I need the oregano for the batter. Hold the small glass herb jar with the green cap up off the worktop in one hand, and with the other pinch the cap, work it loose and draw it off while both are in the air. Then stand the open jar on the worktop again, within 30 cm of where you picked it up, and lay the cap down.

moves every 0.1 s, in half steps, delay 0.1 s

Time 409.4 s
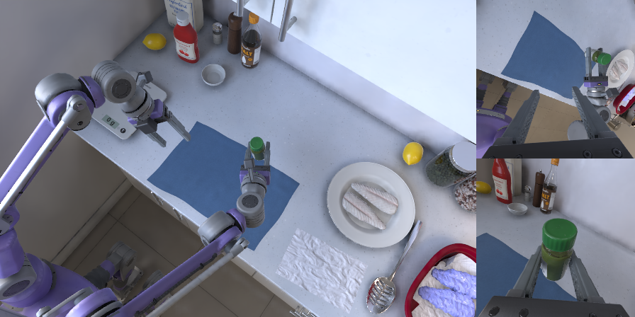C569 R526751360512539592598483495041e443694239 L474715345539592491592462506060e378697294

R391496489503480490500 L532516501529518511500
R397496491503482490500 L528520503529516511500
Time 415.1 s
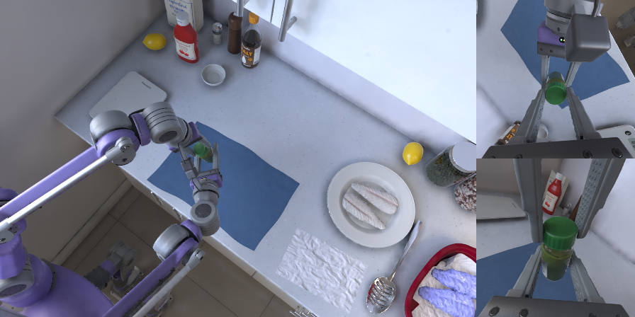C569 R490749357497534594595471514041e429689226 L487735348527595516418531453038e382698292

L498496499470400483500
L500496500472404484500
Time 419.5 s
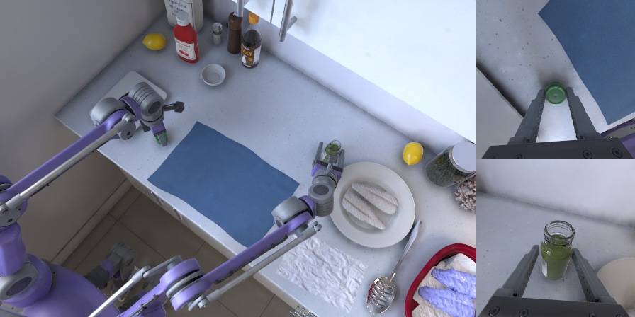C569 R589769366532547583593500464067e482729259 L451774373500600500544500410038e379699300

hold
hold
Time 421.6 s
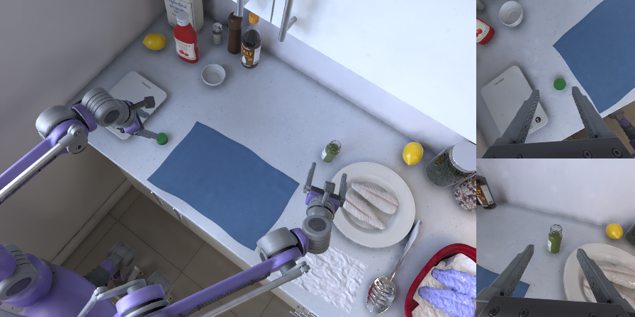C569 R578746338532547583593500464079e465704244 L449746371526593527544514411060e360690281

hold
hold
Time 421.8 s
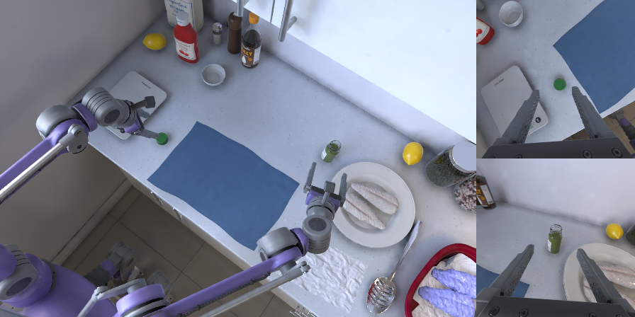C569 R578746338532547583593500464079e465704244 L449746371526593527544514411060e360690281

hold
hold
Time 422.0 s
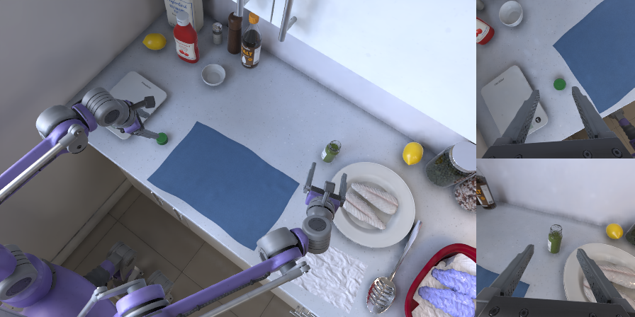C569 R578746338532547583593500464079e465704244 L449746371526593527544514411060e360690281

hold
hold
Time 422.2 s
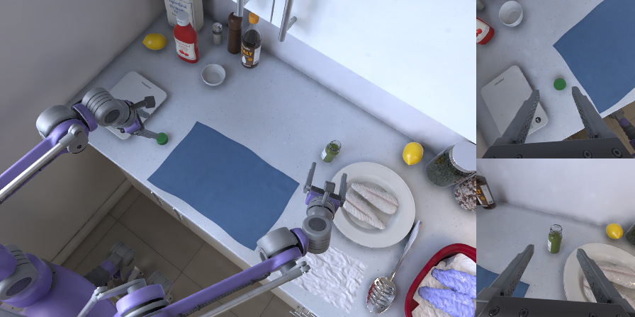C569 R578746338532547583593500464079e465704244 L449746371526593527544514411060e360690281

hold
hold
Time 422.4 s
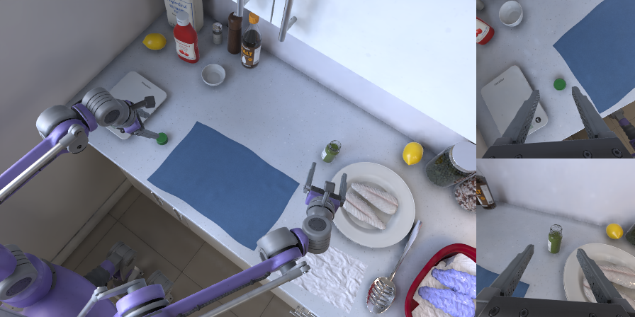C569 R578746338532547583593500464079e465704244 L449746371526593527544514411060e360690281

done
